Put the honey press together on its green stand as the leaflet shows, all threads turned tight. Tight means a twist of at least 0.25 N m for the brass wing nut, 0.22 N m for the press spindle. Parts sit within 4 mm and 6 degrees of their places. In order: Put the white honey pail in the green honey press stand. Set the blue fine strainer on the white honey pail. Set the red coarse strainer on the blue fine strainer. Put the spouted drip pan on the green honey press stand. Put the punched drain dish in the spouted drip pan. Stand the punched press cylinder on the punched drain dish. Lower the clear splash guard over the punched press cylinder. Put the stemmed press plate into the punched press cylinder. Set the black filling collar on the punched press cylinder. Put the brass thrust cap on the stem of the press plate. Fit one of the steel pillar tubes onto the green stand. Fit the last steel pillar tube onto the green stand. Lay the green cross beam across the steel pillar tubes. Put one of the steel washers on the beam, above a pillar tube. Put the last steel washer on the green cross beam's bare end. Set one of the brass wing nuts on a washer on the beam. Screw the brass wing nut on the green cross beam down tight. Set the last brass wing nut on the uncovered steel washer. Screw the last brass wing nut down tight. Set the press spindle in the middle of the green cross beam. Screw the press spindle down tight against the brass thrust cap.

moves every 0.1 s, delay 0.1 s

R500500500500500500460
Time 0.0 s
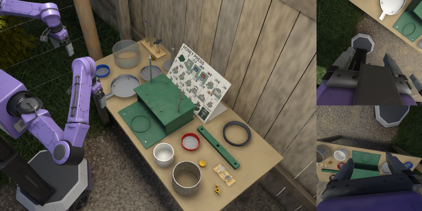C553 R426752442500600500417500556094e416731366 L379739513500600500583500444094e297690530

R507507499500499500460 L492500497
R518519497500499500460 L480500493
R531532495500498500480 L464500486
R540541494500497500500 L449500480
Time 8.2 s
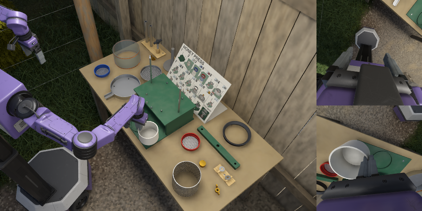C553 R471818447501600500409501541004e427741379 L347739500500600500583500444094e272687538

R495499503500500501500
hold
hold
hold
B500500498
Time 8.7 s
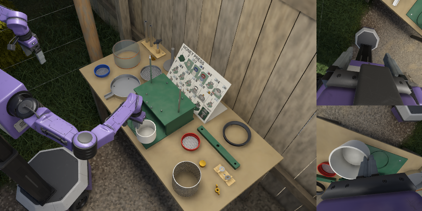C553 R469818448500600500409500541004e427741379 L347739500500600500583500444094e272687538

B500500493
B500500484
B500500475
R500500498 B500500466
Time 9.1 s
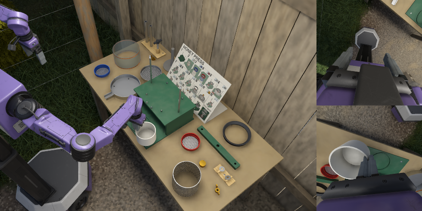C553 R469818442500600500411500545004e424741374 L349739498500600500580500440094e276687540

B500500459
L500500499 B500500452
R500499499 B500500446
B500500439
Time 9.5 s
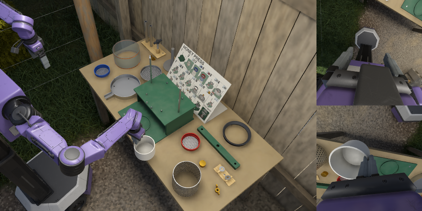C553 R468818422500600500417500555004e417741363 L356739493500600500573500431094e286687542

B500500433
B500500429
R499500499 B500500425
B500500422
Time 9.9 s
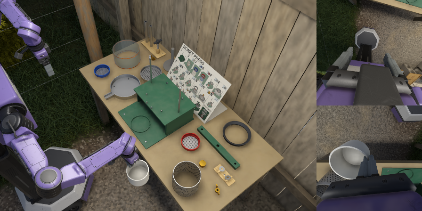C553 R462818389500600500430500571004e400741342 L366739481500600500557500418094e307687543

R499500499500501500500 L500500500 B500500419
B500500417
B500500416
B500500416
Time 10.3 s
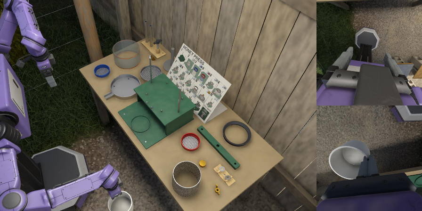C553 R445818352500600500449500586004e374741322 L375739465500600500536500407094e332687540

B500500417
B500500419
B500500422
B500500426
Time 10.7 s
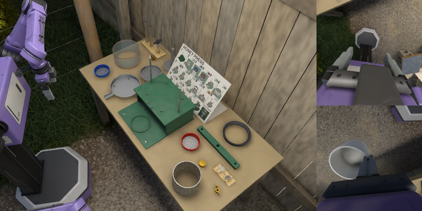C553 R420818320500600500472500596004e344741308 L379739447500600500512500401094e356687530

R500499501 B500500430
B500500435
B500500441
B500500448
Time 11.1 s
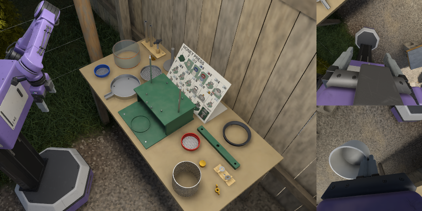C553 R390818297500600500494500600004e309741302 L379739429500600500489500401094e378687514

R501499501 B500500455
B500500462
B500500469
B500500477
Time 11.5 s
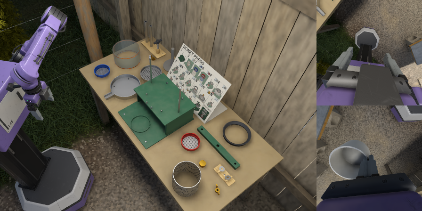C553 R375818289500600500505500600004e296741303 L378739421500600500479500402094e385687506

R501500501 B500500486
R502500501500499500500 L500500502
B506500507
B517500521
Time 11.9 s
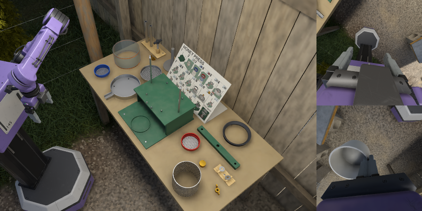C553 R371818287500600500508500600004e292741303 L377739419500600500476500403094e388687503

B529501536
R505501500 B540502548
R505501501 L506501501 B549503558
B556503565
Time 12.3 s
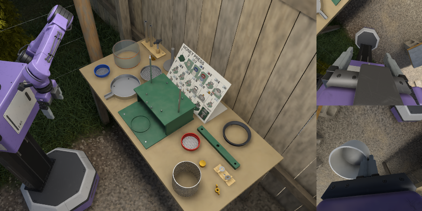C553 R400818292500600501496499600004e314741300 L392739425500600500486500401094e392687508

B560504570
R501499501499500500500 B562504574
B562504574
B559504570
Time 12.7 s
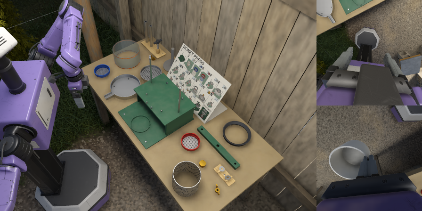C553 R455818313500600500475500597004e368741301 L419739440500600500508500400094e401687521

R499499501 B554504564
B547503555
B538502542
R497499499 B527501530
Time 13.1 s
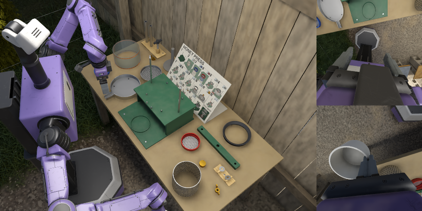C553 R501818342499600499456500590004e425741315 L440740460500600500528500404094e407687537

R497499498 L497499498 B515501517
R496499497 L497499497
hold
hold
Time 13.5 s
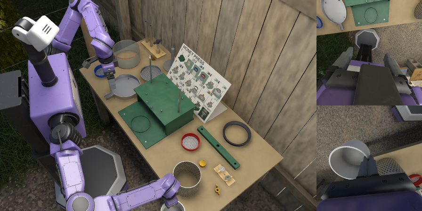C553 R507818346500600500454500589004e432741318 L443739463500600500530500405094e408687539

R500499500
hold
hold
hold
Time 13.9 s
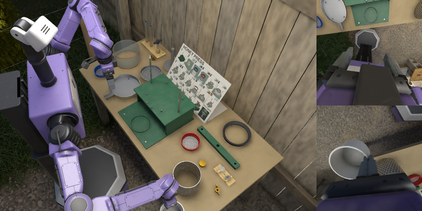C553 R507818346500600500454500589004e431741318 L443739462500600500530500405094e408687539

hold
hold
hold
R495501512 L499507509500498500460 B500500500
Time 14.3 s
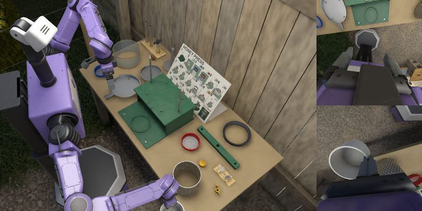C553 R507818346500600500454500589004e431741318 L443739462500600500530500405094e408687539

R489502525 L498515519500495500460
R480503542 L496527534500491500460
R475503555 L494536546500488500468
R472504563 L494542554500487500500
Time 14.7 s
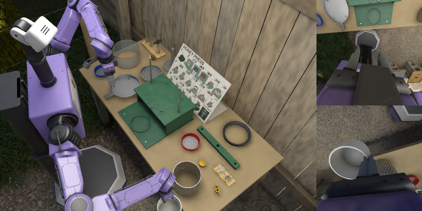C553 R502819358500600499454501589004e431741318 L442747471500600500538500408029e404691547

R472505566500499500500 L493544556500486500500
R473506567501497500500 L493544556500486500500
R475505567501495500500 L493544555500486500500
R475505567501493501500 L493545555501486500500
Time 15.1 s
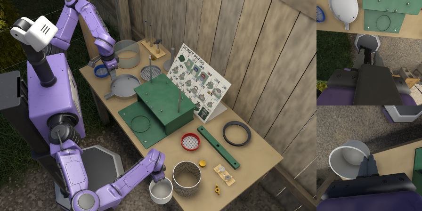C553 R493821380500600499451501587004e439740321 L440762491500600499553499415030e394701561

R476505567500493501500 L494545555501485500500
R477505568500492500500e546494531 L494546554501485500500
R478504568500493500500e547496538 L493547553500485500500
R477504568501493500500e546498544 L491548552501485500500
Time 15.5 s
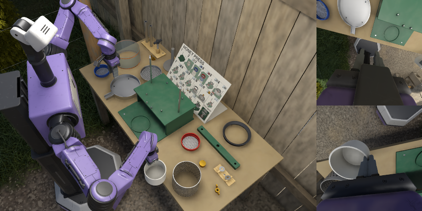C553 R485823403500600499444501583004e455737332 L437778509500600499567499426030e381714571

R478504568501493500500e545497550 L490549552501485500500
R478504569501492500500e542500554 L488549551501485500500
R479504569501492500500 L487550551501485500500
R479504569501493500500 L487550551501485500500
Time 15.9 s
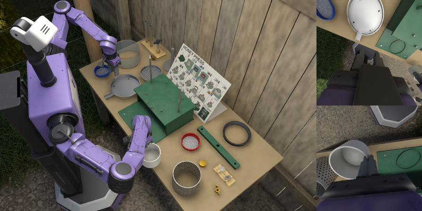C553 R478824424500600499438501578004e466737345 L434793524500600499578499437030e370724575

R479504569501493500500e529503567 L486549551501486500500
R479505569500493500500e522506569 L484549552501486500500
R480506569500492500500e516508569 L483548552501487500500
R480507568501492500500e510509568 L480546553501489501500
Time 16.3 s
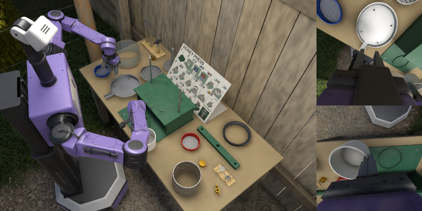C553 R471826447500600499431501573004e477737368 L429809541500600499587499451030e355738575

R480507568501492500500e503511568 L478544554501493500500e464525486
R480507569501493500500e498513568 L475541555e466521484
R481506566501493500500e493514565 L472538556e468516483
R485506553e491511551 L469537556
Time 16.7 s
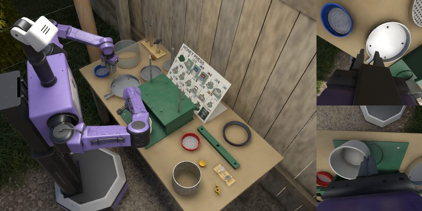C553 R463829473499600499424500565004e478742397 L421826561501600499591499458030e339750569

R490504536e492509534 L470535554
R496502519 L476527542
L484518529
L491509516
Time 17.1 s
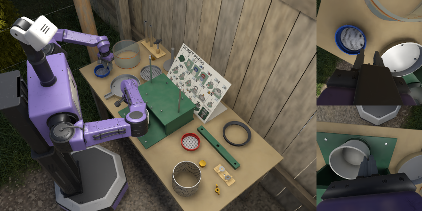C553 R460830483500600500423500564004e476744406 L413835575501600499591499458030e334753566

hold
hold
hold
hold
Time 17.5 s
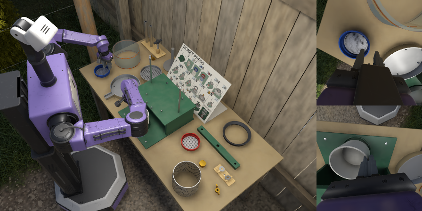C553 R460830483500600500423500564004e476745406 L411837578500600500591499458030e333753565

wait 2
R500506498 L499512498500499501500
R499513497500500499500 L498524496
R499519497 L498533496
R500520498 L499534498
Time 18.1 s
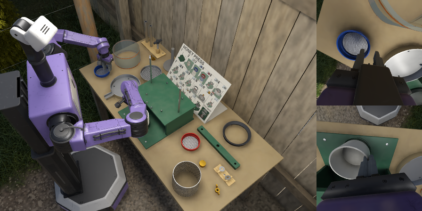C553 R460833482500600500423500564004e476746406 L411843577499600500591500459030e336753566

R500514499 L499524499
hold
hold
hold
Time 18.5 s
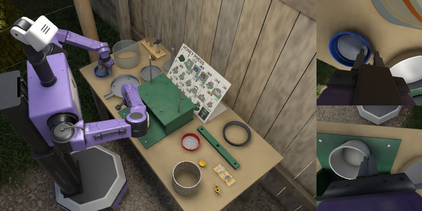C553 R460837482500600500423500564004e476748407 L410849577499600500591500459030e338753568

L500500500
hold
R500500500500500500522 L500500500500500500470
hold
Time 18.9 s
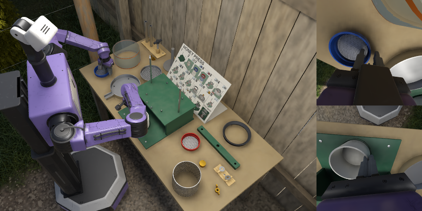C553 R460837482500600500423500564004e476748407 L410849577500600500591500459028e338753568

hold
hold
R500494499e501500497 L501495500
R500481499e502493496 L501488500
R505471495500497500500 L504481493500501500500e492502496
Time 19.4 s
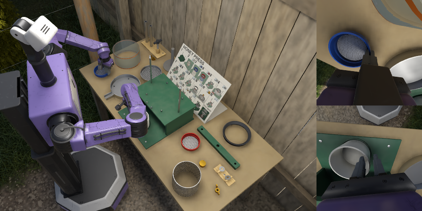C553 R460836482500600500423500564026e476748407 L410849577500600500591500459003e338753568

R513467487500492500500 L509477481501502500500
R525474474500487500500 L516476467501503500500
R536486461500483500500 L523473454500503500500
R544499453500482501500e505501450 L528473445500504500500
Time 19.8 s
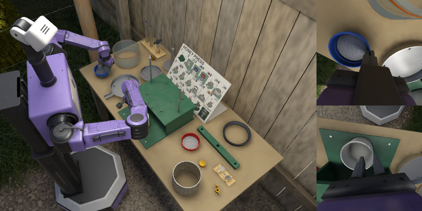C553 R465826477501600500417501556026e478742397 L414841570500600501590500457003e338752568

R547507448500481501500e502507447 L529473440499504500500e538477518
R548510447499481500500e499508449 L529475439499504500500
R548512447499481500500e496508452 L528477439499504500500e566455518
R549511449499481499500e494508457 L529479439500504500500e579447513
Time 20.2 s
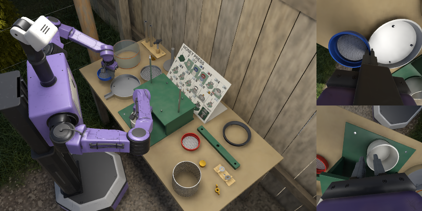C553 R479827462500600500408500539026e479743383 L423833553500600501588500453003e348745573

R551512451500481500500e492508461 L529482438500504500500
R554514457500481500500e493508472 L530485435499504500500
R560513467500481500500e496510488 L531488434498504500500
R564512479499480499500e499512504 L532490435498504500500
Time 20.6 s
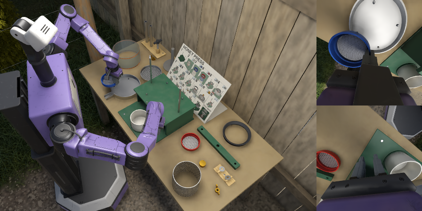C553 R499832444499600500401499514026e476747368 L434826530500600502586501449003e382727574

R568510490499480499500e502515520 L533492435499504500500
R565509497500483499500 L534493435499504500500
R559507500 L535494435499504500500
R543505502 L537495436499504499500
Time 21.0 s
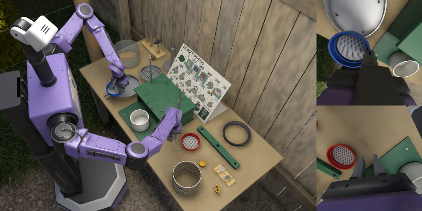C553 R519835440499600499400499495026e477751373 L443824511499600501584502445003e402724567

R524503502 L539497438499504499500
R510500502500499499500 L543499440499504499500
L546501443499504499500
L549502445499504499500
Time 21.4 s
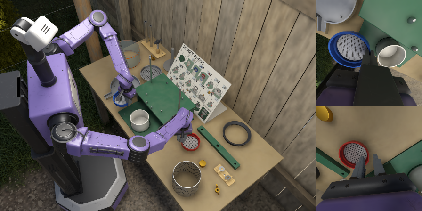C553 R530837440500600500400500491026e477753381 L458823487499600501581502441003e425726548

R500500501 L551504447499504500500
L548504453499504500500
L540504461
L528502473499502499500
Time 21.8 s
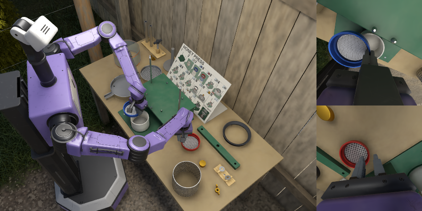C553 R530837440500600500400500490026e477753381 L473824472498600501578502437003e434730535

L516501485
hold
L503499499499500499500
hold
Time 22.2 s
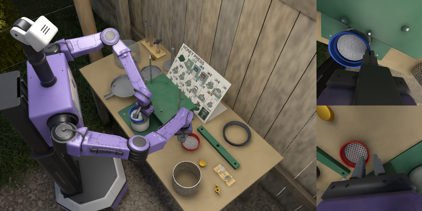C553 R530837440500600500400500490026e477753381 L480825465499600500577501436003e438733527

hold
hold
hold
R501512500500500500504 L501506501
R502524501 L501513502
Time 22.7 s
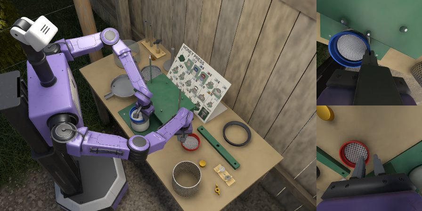C553 R530837440500600500400500490026e477753381 L480824465500600500577500436003e438733528

R501534501 L501518501
R501535500e495521514 L501518501
R500525500 L500513500
L500506500500500499500
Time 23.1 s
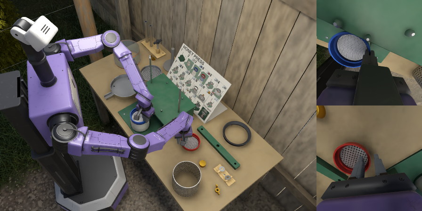C553 R530849440500600500400500490030e476759386 L480831466499600500577500436003e438736527

hold
hold
R500500500500501500500
hold
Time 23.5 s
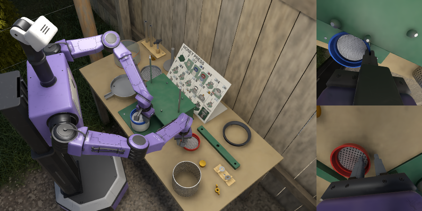C553 R530849440500600500400500491030e476760387 L480831465500600500577500436003e438737527

hold
hold
R500499500500500500470 L500501500500500500519
hold
R500500500
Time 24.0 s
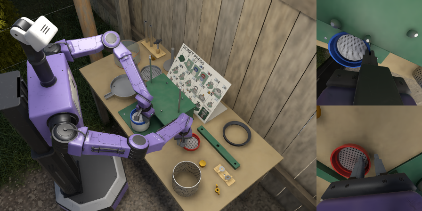C553 R530849440500600500400500491026e476760387 L480831465500600500577500436007e438737527

hold
R500496500 L500494500
R499488500 L500484500
R493481498 L496475506500498500500
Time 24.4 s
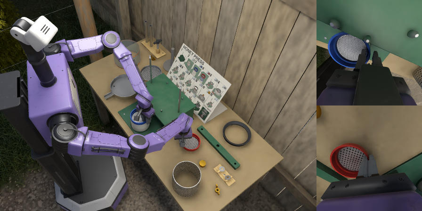C553 R530849440500600500400500491005e476760387 L480831465500600500577500436022e438737527

R480478493 L489469516500494500500
R463477488e500482456 L481465529500489500500
R449476484e496479447 L474463540500486500500
R440474482e493481448 L470464548500485500500
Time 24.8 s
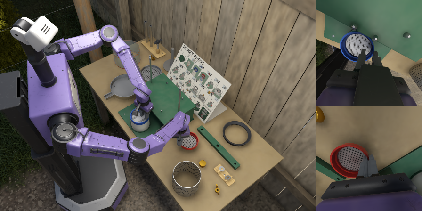C553 R523842438501600500400501491005e476753373 L477820472500600500582500442022e433727537

R436474481e490479451 L468467553500484500500
R434473483e488480456 L467475558500484501500
R434472486e487483462 L468484561501483501500
R434471495 L469493564501483501500
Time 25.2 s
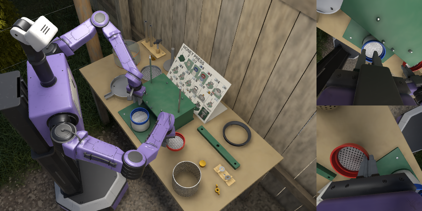C553 R502833432501600500400501491005e473746357 L466809490501600499591499458022e418720554

R437471507 L470499565501483501500
R441473522499498501500 L468507564500483501500
R446476536499495501500e512490525 L464515561500483501500
R452479547500491501500e516494540 L460523555500484501500
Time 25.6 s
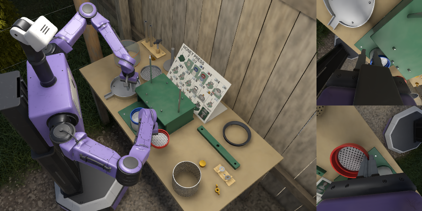C553 R483824433501600500400501491005e472742355 L457809509501600500597499475022e404720565

R456482554500489500500e517496552 L456530548501484501500
R460487558500487500500e516497559 L453534542501484501500e442528519
R464495560500486500500e512501565 L450537538501484500500e437529515
R470502557501487500500e507505561 L449539536501484500500e433534510
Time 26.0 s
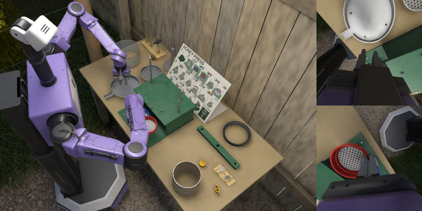C553 R468818450500600499402500479005e477740370 L443817526500600500600500494022e384726574

R477506549501490500500e502509553 L450538535500486500500
R485507534501493500500 L453536531500489501500
R492505518 L460531526
L471522519
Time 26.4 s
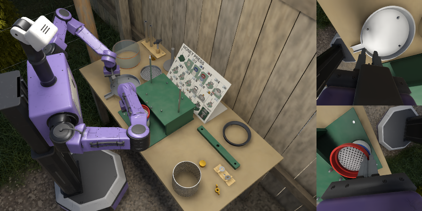C553 R458819468500600499406500466005e479743391 L424832539500600499599500512022e356741575

R500500501 L484512511
hold
L498501501501500500500
L500500500
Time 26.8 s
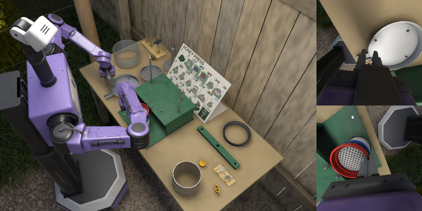C553 R458819469500600500406500465005e479743391 L419836543500600500599500513022e350744574

hold
R500501500 L500502500500500500504
R500506500 L500514500
R500513500 L500528500
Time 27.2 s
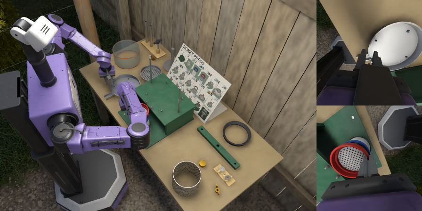C553 R458819469500600500406500465005e479743391 L419836543500600500599500513026e350744574

R500518500 L500538500
R500518500 L500540501
R500513499 L500528500
L500515500
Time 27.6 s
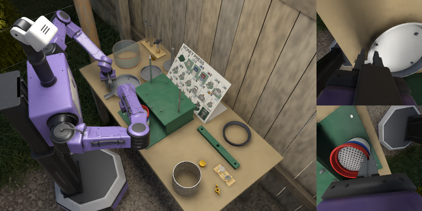C553 R458825469500600500406500465005e479746392 L419849543499600500599501513026e365739576

L500504499
hold
hold
hold
